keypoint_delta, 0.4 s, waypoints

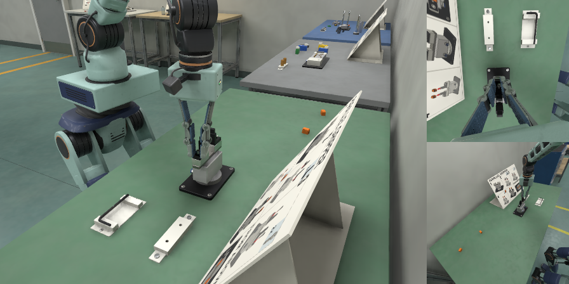R -36 333 588, -1 100 0, -97 -1 22, 15. Base. Camera 455, 0 48 88, 100 0 0

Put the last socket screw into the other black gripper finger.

R502500501493500509507500489 B500500500
